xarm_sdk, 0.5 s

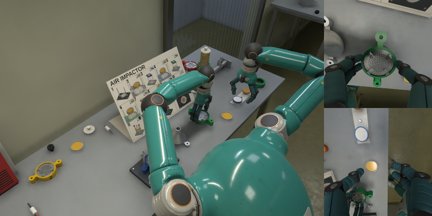R 341 -390 132, 0 1 -100, -99 -17 0, 63, tips 0 -41 145, 12 39 147, -12 40 146. L 413 -203 63, 0 0 -100, 24 -97 0, 72, tips 0 48 145, 12 -41 147, -12 -42 147. Base. Camera -206 503 957, 58 -45 -68, -61 -79 0
right.set_servo_cartesian([341.3, -390.5, 131.8, 179.8, 0.6, -80.2])
right.set_gripper_position(428)
right.move_thumb(0.0, -41.1, 145.2)
right.move_index(11.5, 39.3, 146.5)
right.move_middle(-11.5, 39.7, 146.4)
left.set_servo_cartesian([413.5, -202.5, 63.2, 179.8, -0.1, 14.0])
left.set_gripper_position(488)
left.move_thumb(0.0, 48.0, 145.4)
left.move_index(11.5, -41.2, 146.8)
left.move_middle(-11.5, -41.8, 146.8)
base.move(0.0, 0.0, 0.0)

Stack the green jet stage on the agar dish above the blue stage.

right.set_servo_cartesian([366.0, -344.7, 63.2, 179.8, 0.6, -80.2])
right.set_gripper_position(434)
right.move_thumb(0.0, -41.5, 145.2)
right.move_index(11.5, 39.8, 146.5)
right.move_middle(-11.5, 40.3, 146.4)
left.set_servo_cartesian([393.1, -103.5, 156.6, 179.9, 0.6, 41.0])
left.set_gripper_position(388)
left.move_thumb(0.0, 33.9, 144.5)
left.move_index(11.5, -28.5, 145.7)
left.move_middle(-11.5, -30.1, 145.8)
base.move(0.1, 0.0, 0.0)
